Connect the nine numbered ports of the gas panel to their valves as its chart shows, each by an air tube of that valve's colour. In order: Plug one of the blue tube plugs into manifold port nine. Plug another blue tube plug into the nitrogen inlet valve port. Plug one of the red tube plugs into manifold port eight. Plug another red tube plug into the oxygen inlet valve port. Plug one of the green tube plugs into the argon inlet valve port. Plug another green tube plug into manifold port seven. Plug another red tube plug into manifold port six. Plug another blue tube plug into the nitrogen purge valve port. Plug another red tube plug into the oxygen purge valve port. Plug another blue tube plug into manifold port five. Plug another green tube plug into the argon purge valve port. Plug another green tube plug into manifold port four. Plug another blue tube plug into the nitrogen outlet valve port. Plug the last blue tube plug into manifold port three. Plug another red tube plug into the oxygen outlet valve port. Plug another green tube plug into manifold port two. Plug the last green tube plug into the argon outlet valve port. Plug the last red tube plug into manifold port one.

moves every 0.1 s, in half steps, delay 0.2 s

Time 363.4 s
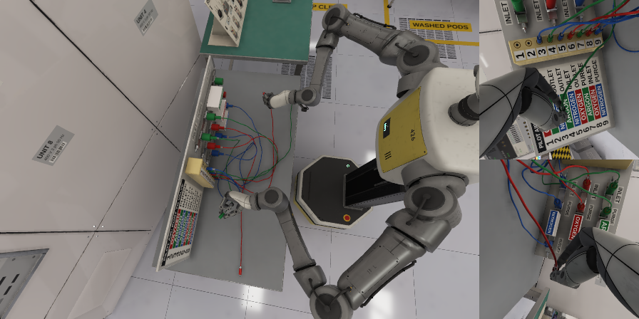C572 R510737411453550573416500446000t517539635i517562636m507549568r489547560e588679461 L462717266435550443566500425000t517461633i517437634m507452567r489454560e546678198

R463476503500462500500t503525491 L519460558502540499500t501481493
R461482504498462501500t503525491 L514470561502540499500t501481493
R459488505498462501500t503525491 L508482564500540500500t501481493
R457494506497462499500t503525490 L502492565500540500500t501481493
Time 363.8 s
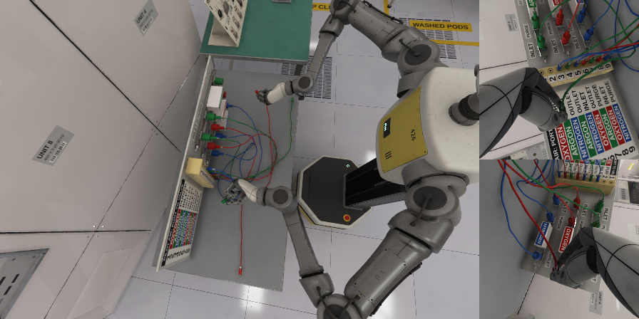C572 R501731411435549558433500425000t517539635i517562636m507549568r489547560e592668466 L467706278422550463543500410000t517461633i517437634m507452567r489454560e547669194

R457500506497462499500t503525490 L499500567502540499500t501481493
R455504505498462501500t503525490 L497504568502540499500t501481493
R450506505500464500500t503524490 L491506567502540499500t501481493e476492523
R446510505500466500500t503524491 L486506565500538500500t501481493
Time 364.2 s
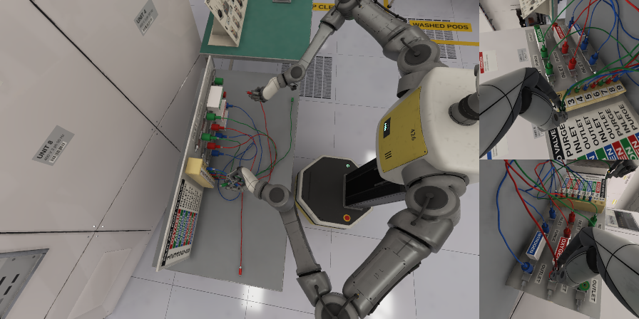C572 R492730411422549538456500410000t517539635i517562636m507549568r489547560e596664469 L467705293415550486516500401000t517461633i517437634m507452567r489454560e546668195

R437514510499470498500t503524491 L467510555500534500500t501481493
R432518518499478498500t503525491 L448514543502528499500t501481493
R442514514500486500500t503525491 L446512526502518499500t501481493
R456510507498492501500t503525490 L454510512502510499500t501481493
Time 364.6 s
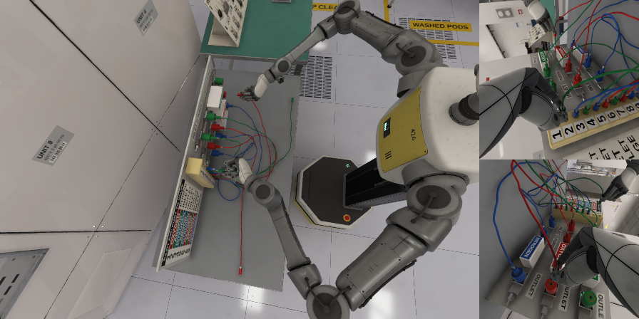C572 R479732412415550519478500402000t517539635i517562636m507549568r489547560e598679466 L461707307414550508491500400000t517461633i517437634m507452567r489454560e540666200

R478502501t502522491i504478491 L473504501t501481493
R495498498t502520493i504481493 Lt501487495i503514495
Rt501513496i502487496r500500499 Lt500494498i501507498
Rt501512497i500487496 Lt500493498
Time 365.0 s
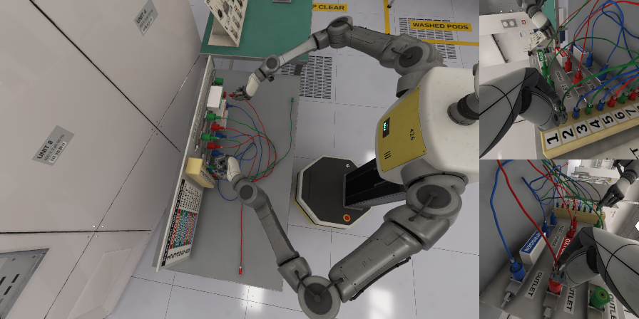C572 R470735413415550514484500401000t517539635i517562636m507549568r489547560e595692460 L453710310415551514484500401000t517461633i517438634m507452567r489454560e536666205

Rt501512496 Lt500493498
Rt502513496 Lt500493498
L502500499t500492498
R501498497 L503500498
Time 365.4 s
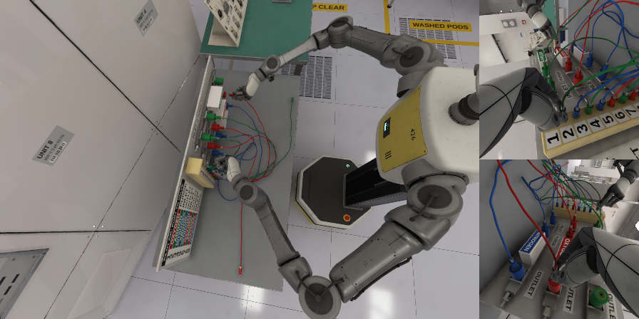C572 R470735413414550514483500401001t516538635i517562636m507549568r489547559e595692460 L453709310415551514484501401002t517462633i517437635m507452567r489454560e536666206

hold
hold
hold
R500496500502498499500 L499498503499500503500
R496496500 L496496505
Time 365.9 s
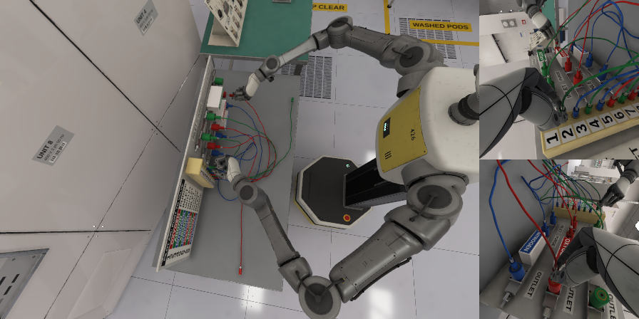C572 R470735413414550514483500401001t516538635i517562636m507549568r489547559e595693460 L453710310415551514484501401001t517462634i517437635m507452567r489454560e536666205

R492498502 L493496504
R491500500 L490498503
R491498500 L491498500
R491496500t501512496i502487495r500500501 L493498499
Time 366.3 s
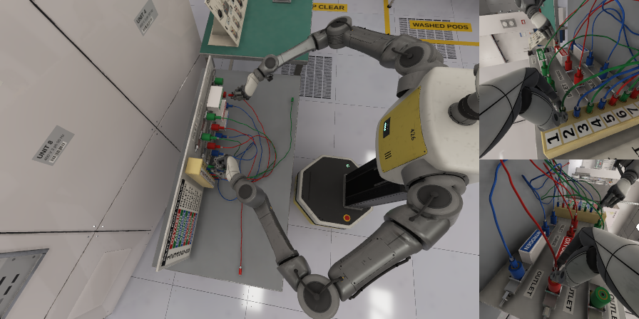C572 R469735413415550514484500401001t516538635i517562636m507549568r489547559e594692459 L451709311414550514484500401001t517462634i517437635m507452567r489454560e535667206

R494496501 L493498499
R495496503t501514496i502486495 L493500499t501490497i502511497
R491498505t502516495i503484494 L490500499t501488496i502513496
R489500504t502519494i503482493 L487500498t501485495i502515495
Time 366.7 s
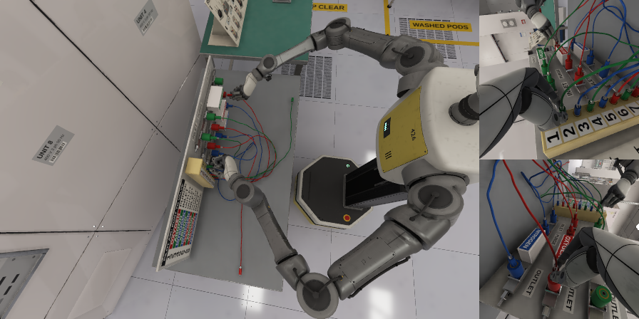C572 R467734413415550514484500401001t516538635i517562636m507549568r489547560e592693458 L450709311414550514484500401001t517461633i517437635m507452567r489454560e534666207

Rt502521493i503480492 Lt501483494i502517493
Rt503523492i504478491 Lt501481493i503519492
Rt503525490i505476489 Lt502480493i504520492
Rt503525490 Lt502480492
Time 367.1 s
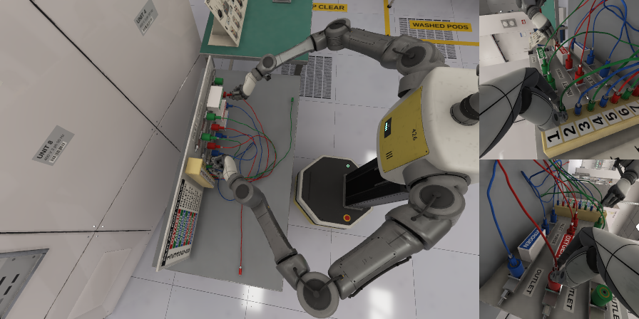C572 R467734414415550513485500401001t516538635i517561636m507549568r489547560e592693458 L449709311414550514484500401000t517461633i517438635m507452567r489454560e534666208

Rt503525491 Lt501480492
Rt503524491 Lt501481493
Rt503524491 Lt502481493
Rt503525491 Lt502481493
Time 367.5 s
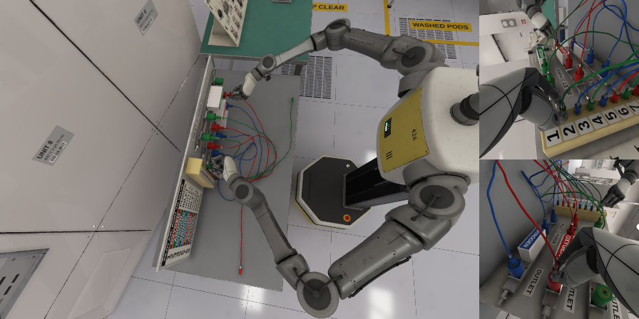C572 R466735414415550513485500401000t517539635i517561636m507549568r489547560e592693458 L449709311414550514484500401000t517460633i520437635m507452567r489454560e534666208

Rt504533485i506468484 L492502498t503473488i502528486
R492498502t504535483i507466482 L492504498t504471486i503530484
R490498503t504536483 L489504497t504470486
R488500502t504535483 L487504498t504471486
R486502503t504535484 L485506497t504471486
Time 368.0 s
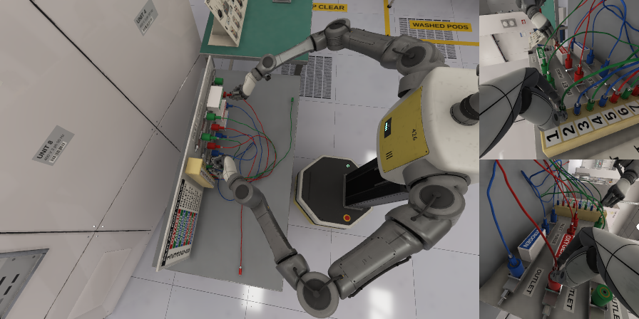C572 R466735414415550513485500401000t517539634i518561636m507549568r489547560e591693458 L449709311414550514484500401000t517460633i518438635m507452567r489454560e534666208

R486504503t504535484 L485508497t504471486
R484504504t505535484 L482508496498500501500t504471487
R482504505t505535483 Lt504471487
R484498504t505535483 L482500496t503471487
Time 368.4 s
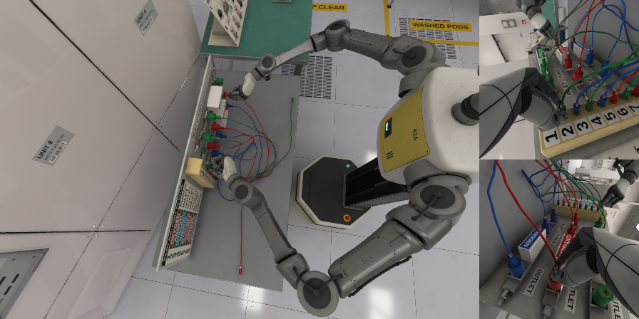C572 R466735414415550513485500401000t517539635i518561636m507549568r489547560e591694457 L449710311414550514484500401000t517460633i518437635m507452567r489454560e534667209

R484492504t505536483 L482494496t503471486
R484490504t505535483 L482492496t503471486
Rt505535483 Lt503471487
R487500505t505535483 L485504497t503471487
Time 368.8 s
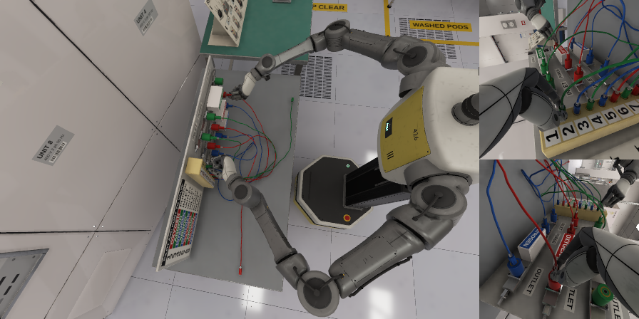C572 R466734414415550513485500401000t517539634i518561636m507549568r489547560e590694457 L448709311414550515483500401000t517459633i518437635m507452567r489454560e533666209

R487508505t505535483 L485512497t503471487
R485510506t505535483 L484514495t503471487
Rt505535483 Lt503471487
R486498503t505535483 L485502497t503471487
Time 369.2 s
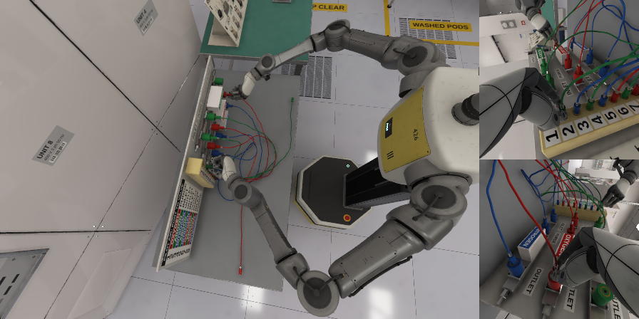C572 R466735414415550513485500401000t517539634i518561636m507549568r489547560e590694457 L448710311415550514483500401000t517459633i518437635m507452567r489454560e533666209

R486492503t505535483 L485494497t503471487
R486490503t505535483 L485492497t503471487
Rt505535483 Lt503471486
R489498504t505535483 L484502495t503471486
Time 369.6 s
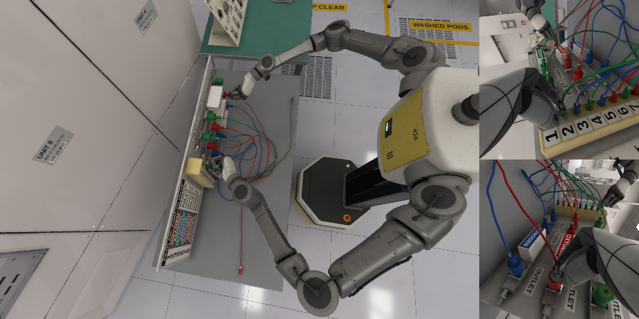C572 R466735414415550513485500401000t517540634i518561636m507549568r489547560e590694457 L448710311415550514483500401000t517460633i518437635m507452567r489454560e533666209

R489502504t505535483 L484504495t503471487
Rt505535483 L485506497t503471487
Rt505535483 Lt503471487
R490500503t505535483 Lt503471487
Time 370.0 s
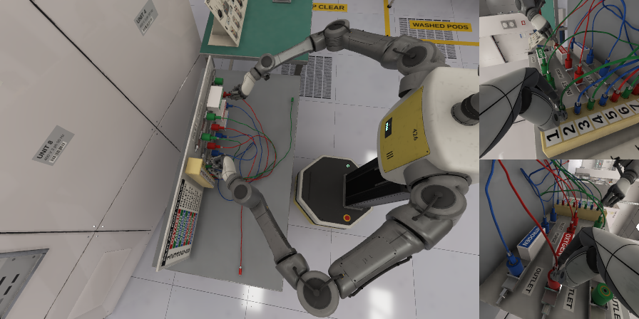C572 R465734414415550513485500401000t517540634i518562636m507549568r489547560e590694457 L448709311415550515483500401000t517459633i518437635m507452567r489454560e533666209

Rt505535483 Lt503471487
Rt505535483 Lt503471487
Rt505535483 L484504495t503471487
Rt505535483 L483508494t503471487
Rt505535483 L482510492t503471487
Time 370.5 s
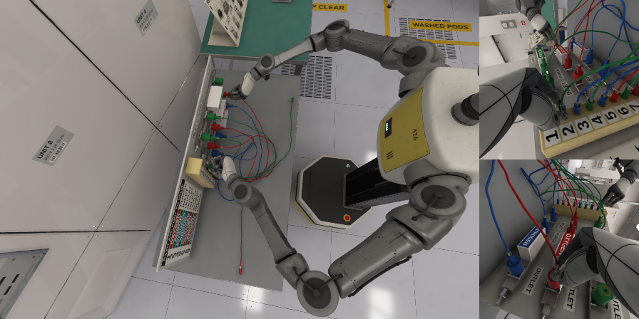C572 R465734414415550513485500401000t517540634i518562636m507549568r489547560e590694457 L448710311415550514483500401000t517459633i518437635m507452567r489454560e533666209

Rt505535483 Lt503471487
Rt505535483 L481500495t503471487
Rt505535483 L481494495t503471487
Rt505535483 L481492495t503471487
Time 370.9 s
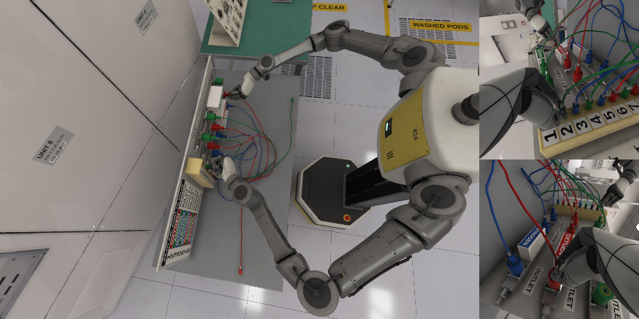C572 R465734414415550513485500401000t517540634i518562636m507549568r489547560e590694456 L448710311414550515483500401000t517459633i518437635m507452567r489454560e534667209

Rt505535483 Lt503471487
Rt505535483 L483504494t503471487
Rt505535483 L483512494t503471487
Rt505535483 L484514495t503471487
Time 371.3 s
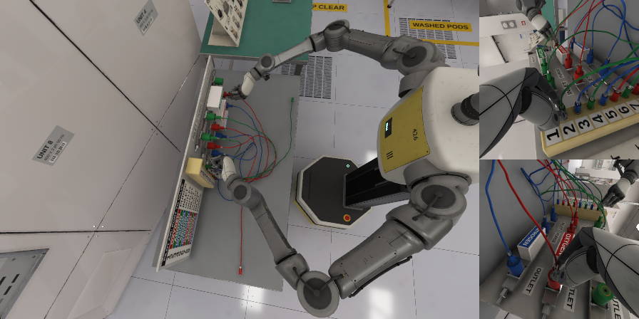C572 R465734414415550513485500401000t517540634i518562636m507549568r489547560e590694456 L448709311415550515483500401000t517459633i518437635m507452567r489454560e533665209

Rt505535483 Lt503471487
Rt505535483 L482502496t503471487
Rt505535483 L482494496t503471487
Rt505535483 L484492495t503471487
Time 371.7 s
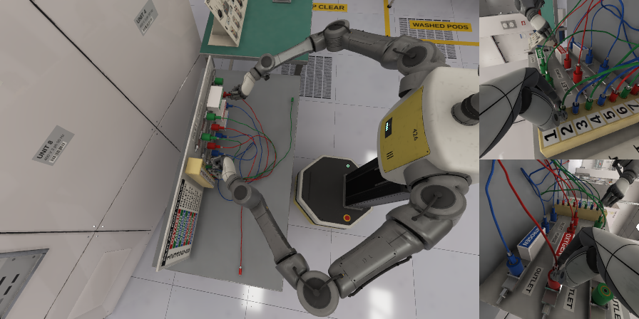C572 R465734414415550513485500401000t517540634i518562636m507549568r489547560e590694456 L448710310414550515483500401000t517460633i518437634m507452567r489454560e534667209

Rt505535483 Lt503471487
Rt505535483 Lt503471487
Rt505535483 L484504495t503471487
Rt505535483 L484506495t503471487
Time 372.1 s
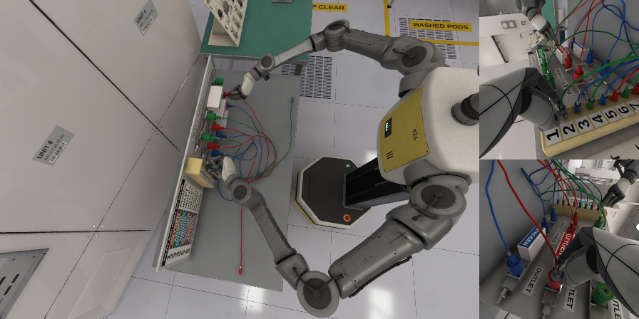C572 R465734414415550513485500401000t517540634i518562636m507549568r489547560e590694457 L448709310415550515483500401000t517460633i518438634m507452567r489454560e533665209

Rt505535483 Lt503471487
Rt505535483 Lt503471486
Rt505535483 Lt503471486
Rt505535483 Lt503471486
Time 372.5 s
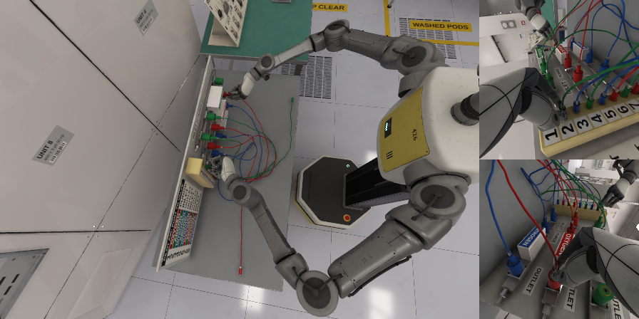C572 R465735414415550513485500401000t517540634i518562636m507549568r489547560e590694457 L448710310415550515483500401000t517460633i518438634m507452567r489454560e533666209

R490500503t505535483 Lt503471486
R489500504t505535483 Lt503471487
Rt505535483 Lt503471487
Rt505535483 Lt503471487
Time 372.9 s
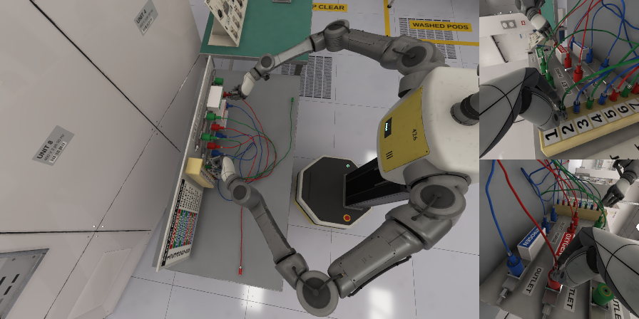C572 R465735414415550513485500401000t517540634i518562636m507549568r489547560e590694457 L448710310415550515483500401000t517460633i518437634m507452567r489454560e533666209

R493498504t505535483 L491500496t503471486
R498498501t505535483 L498500497t503471486
R504498500t505535483 L504500495t503471486
R508498498t505535483 L509500495t503470486
R508498498t505535483 Lt503470486
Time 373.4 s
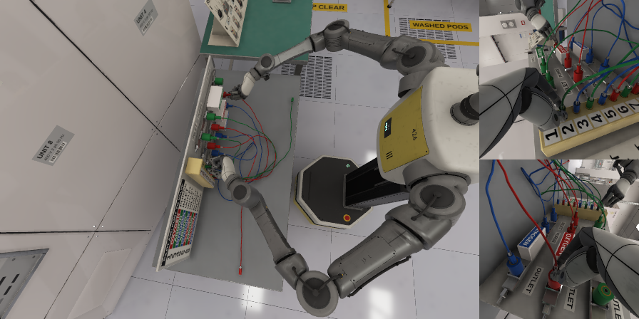C572 R465735414415550513485500401000t517539634i518562636m507549568r489547560e590694457 L448710310414550514483500401000t517460633i518438634m507452567r489454560e533666209

Rt505535483 L509498495t503470486
Rt505535483 Lt503470486
Rt504535483 L507498496t503470486
R503496498t504535483 L503496498t503470486
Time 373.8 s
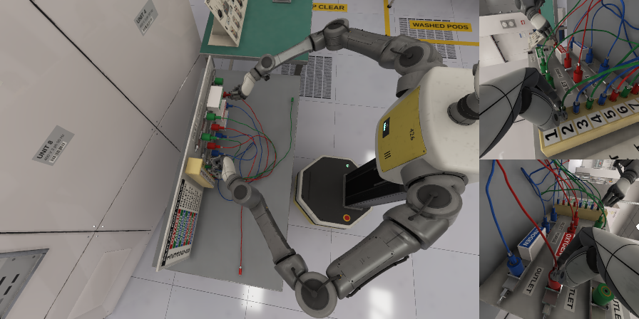C572 R465735414415550514484500401000t517539634i517562636m507549568r489547560e591693458 L448710310414550514484500401000t517460633i518438635m507452567r489454560e534666208

Rt504535483 Lt503470486
Rt504535483 Lt503470486
Rt504535483 L505498497t503470486
Rt504535483 Lt503470486
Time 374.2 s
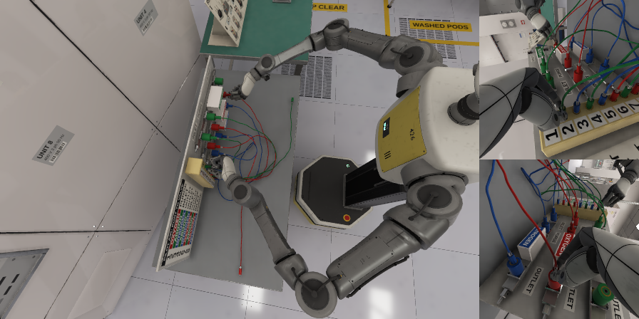C572 R465735414415550514484500401000t517539634i517562636m507549568r489547560e591693458 L448710310414550514484500401000t517460633i518438634m507452567r489454560e534666208

R503496498t504535483 L503498498t503470486
Rt504535483 Lt503470486
Rt504535483 Lt503470486
Rt504535483 Lt503470486
Rt502524491i504476490 Lt502480492i504520491
R506498499t501506498i501494498 L507498496t501495499i501505499
Rt500499500i499500500 L509500495t500501500i499500500
Ri499500500 Li497500500
Ri500500499 Lt500501499i499500499
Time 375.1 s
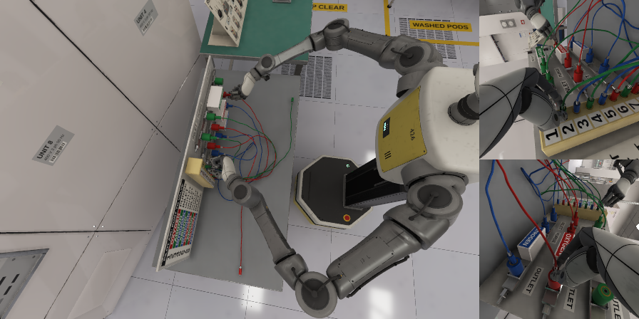C572 R465735414415550514484500401001t517539635i518562636m507549568r489547560e591693458 L448709310414550514484500401000t517461633i521437635m507452567r489454560e534666208

Rt500500499i500500499 Lt500501500i499500499
R503498498t500497499i500503499 Lt499503500i499498499
Rt499493499i499506499m500499505r500498504
Rt499494500i499506500m500499504r500499506 Li500498500
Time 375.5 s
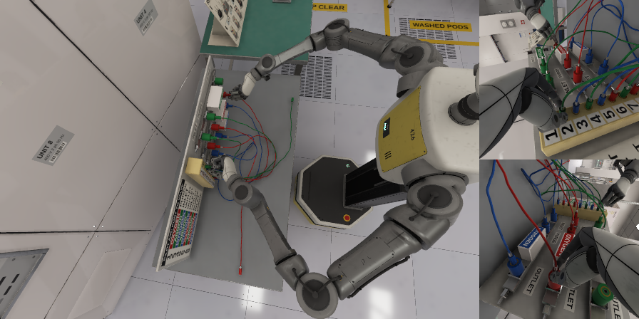C572 R465735414415550514484500401004t516537635i517564636m507549568r489547560e591693458 L449710310414550514484499401004t517462633i517434635m507452567r489454560e534666207

Rt499497500i499503500m500499508r500499506 Lt500503500m500501503r500501503
Rm500500505r501499506 Lt500503501m500501504r500502506
Ri500499500m499501504 Li499499501m500501508r500503507
R506494499m499500502r500499503 L508494498m499500506r500501506
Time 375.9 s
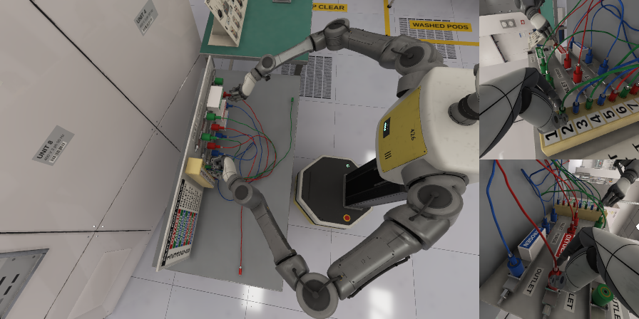C572 R466735414415550514484500401012t515531634i516570635m507547573r489545566e592693458 L449710310414550514484499401008t516466633i517432635m507452568r489454561e534666207

R523480496m500500502 L524480494r500500505
R544468493500504500500m500500502 L541468479502496499500m500500502r500500503
R566466495499514498500m500500502r500500501 L545468450503482496500m500500502
R576472496496524497500m500500502 L539478423504472495500m500500502
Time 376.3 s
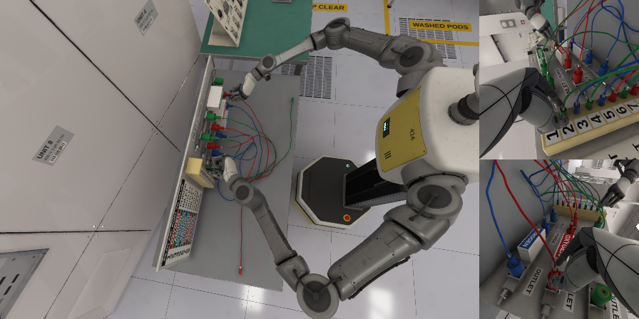C572 R467734414415550514484500401012t515531634i516570635m507547577r489544571e593692459 L450709310414550514484500401010t516468634i516431636m507453575r489456569e535665206

R572482501495532498500 L524488408504466495500i500500499m500500502
R564492508494534497500 L515496404504462495500m500500502
R561500514494536494500 L511500405504460495500m500500502
R563504515494536494500 L512500406502462495500m500500502
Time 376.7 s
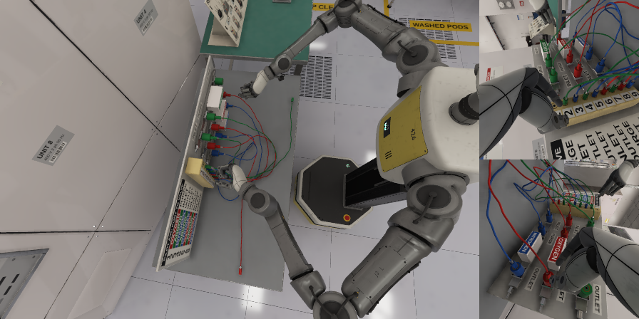C572 R480728414417551524472499404012t515531634i516570635m507547579r489544571e596668468 L458704298414552503498502400010t516468634i516431636m507453577r489457571e544663196

R563504515497536495500 L513496408502462495500i500500501
R564504512498536497500 L514498407504462495500e534484472
R562506509498536497500 L514506407504460495500e530486476
R562510509495536496500 L512516406502460495500
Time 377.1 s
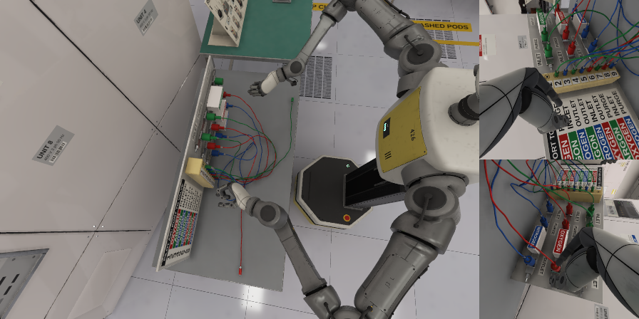C572 R495728417429555544445495416012t515531634i516570635m507547580r489544572e596655469 L460704274420556478529504404010t516468634i516430635m507453580r489457571e553662188

R560514510495536496500 L510528407502462495500
R560518510495536496500e494520497 L513538408503462494500
R562522509496536497500 L514550410504462495500
R562524509496536497500 L513560417503464496500
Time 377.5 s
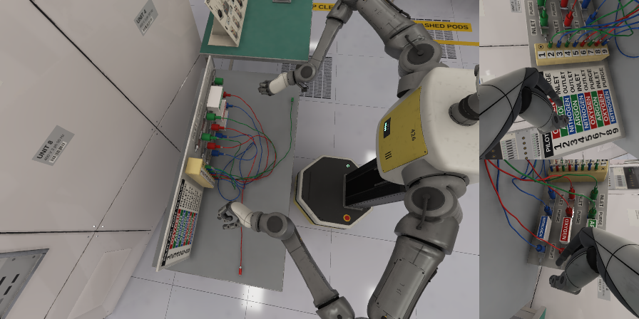C572 R508730421444559558425495434012t515531634i516570635m507547580r489544572e598656470 L463707254431560459554505416010t516468634i516431636m507453580r489457571e560660182

R564532508495536496500 L513570421502466495500
R564536508497536495500 L513576424502468495500
R564542508497536495500e489548488 L513578429503468496500e504532500
R564546508496536497500e490552487 L513578429503468496500e504536503
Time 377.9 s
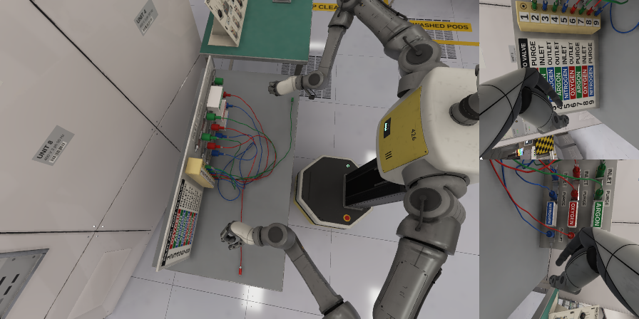C572 R522735423462563568411495455012t515531634i516570635m507547580r489544572e598662470 L466720235446564444575505433010t516468634i517431636m507453580r489457571e565664180

R564548508496536497500e496556489 L513578429503470496500e505538504
R564548508495536496500e500556488 L515578428503470496500
R564550508495536496500e504558486 L515576428503470496500
R559550508496534497500e507556487 L512576431503468496500
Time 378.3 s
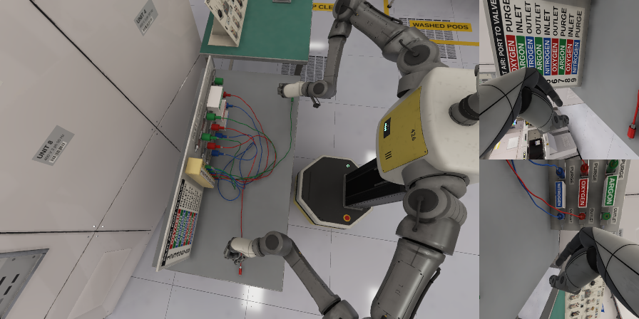C572 R536745426482566573402496480012t515531634i516570635m507547580r489544572e597672468 L469738219462566435588503452010t516468634i517431636m507453580r489457571e567671180

R548552508496532497500e503552485 L509576442502470495500
R532552505496528497500e497546483 L505570460503474496500
R515548503496522497500 L503556480501478497500
R505536502496516497500 L503538496501484497500
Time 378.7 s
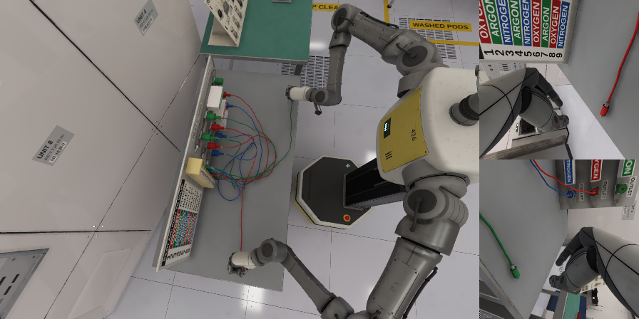C572 R549755428502568573400498505012t515531634i516570635m507547580r489544572e599683465 L472754204480569430596501473010t516468634i517431636m507453580r489457571e567680182

R502518499 L502516503
R502506499500502500500
R503500501
hold
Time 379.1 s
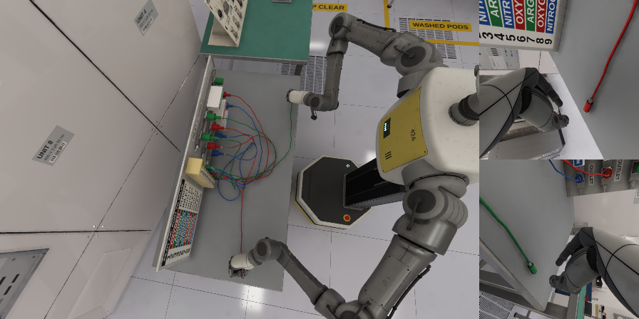C572 R551763428512570571401500517012t515531634i516570635m507547580r489544572e598689463 L472764201490570429599499485010t516468634i517431636m507453580r489457571e566686186

hold
L500498500
L501496502
hold
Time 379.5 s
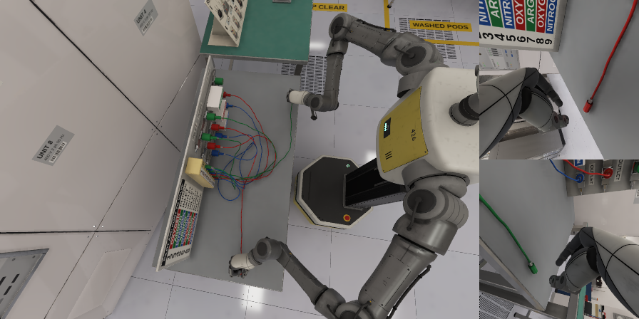C572 R551763428512570571401500517012t515531634i516570635m507547580r489544572e598689462 L472764201489570429599499484010t516468634i517431636m507453580r489457571e566686186

R502498503
hold
R503500501
hold
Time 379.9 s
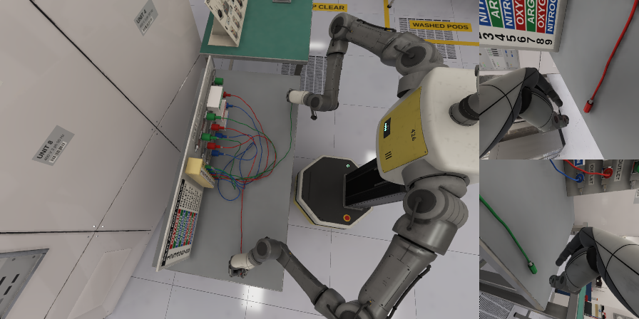C572 R551763428512570571401500517012t515531634i516570635m507547580r489544572e598689463 L472763202489570429599499484010t516468634i517431636m507453580r489457571e566686186

R502508499506500499500 L502506503494498501500
R502520499512500498500 L505520509488498502500
R501538497521500497500 L507538512479496503500
R500550496528500496500 L508548514471496505500
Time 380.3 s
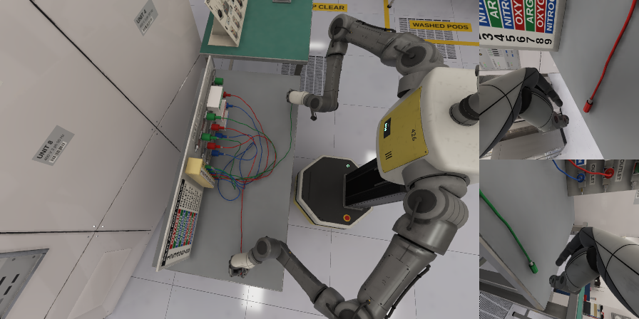C572 R551764428513567573401500517012t515531634i516570635m507547580r489544572e598690462 L473764202490568427599499485010t516468634i517431636m507453580r489457571e565687186

R500552496528500496500e469554453 L506550515472496504500
R501546497521500497500e476540461 L507546512479498503500
R503536498511500499500 L504536507488498502500
R504526500 L505526504
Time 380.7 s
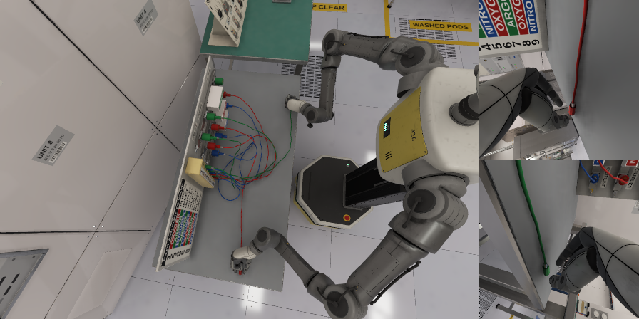C572 R551774428514553584401500517012t515531634i516570635m507547580r489544572e593701454 L473774204490553416599499488010t516468634i517431636m507453580r489457571e562699194

R503516501 L504514503
L503504501
Rt500502500i500498500
Rt500508498i501492498m500500498r500500498 Lt500501500
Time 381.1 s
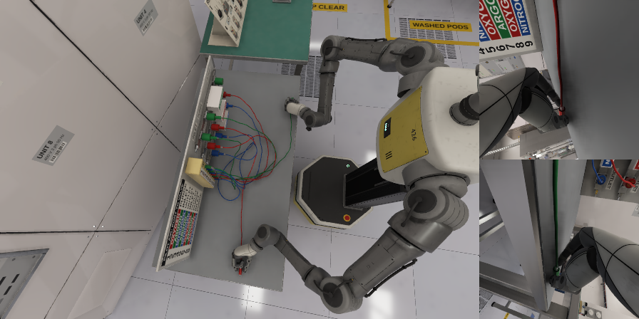C572 R551778428515550585401499517011t515531634i516570635m507547580r489544572e592705450 L474778205490550414599500489010t516468634i516430636m507453580r489457571e561704199

Rt501514497i502486496m500500496r500500497 Li500502499
Rt502520494i504479493r500500497 Lt501496500i501506500
Rt501519494i503482494m500500497r500500497
Rt502518493i503485494m500500497r500500497 Li501506500
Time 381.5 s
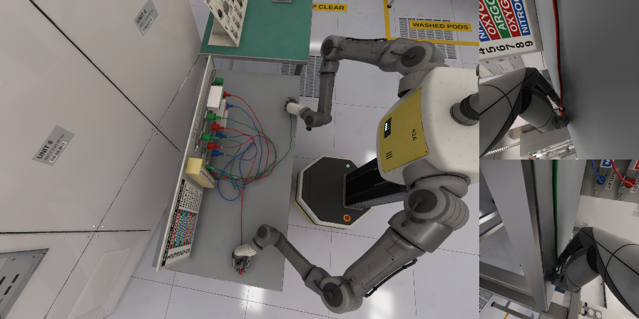C572 R551778428514550586401499517005t516535633i517565634m507547578r489544570e592705450 L474778205490550414599500489011t515468634i516430636m507453580r489457571e561704199

Rt501518494i503484494m500500497r500500497 Lt501496500i501509499
Rt501518494m500500497r500501497 Lt501495500i502510499
Rt501518494m500500497r500501497 Li502510499
Rt502518493m500500497r500501497 Lt501495500i502510499
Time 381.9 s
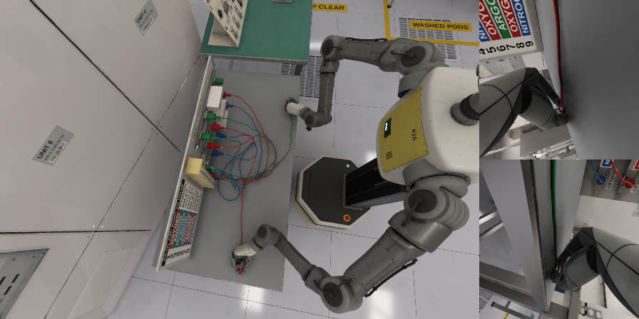C572 R551778428514550586401499517000t517538633i518561634m507547573r489544565e592705450 L474778205490550414599500489005t516464634i516434637m507453580r489457571e561704199

Rt502518493m500500497r500501497 Lt501494498i502510497
Rt502518493m500501497 Lt501486495i503518493m500500497r500500498
Rt501518493r500501498 Lt503478491i505526489r500500497
R502488499t501518493r500501499 L503486501t502477491i505526488m500500496r500500497
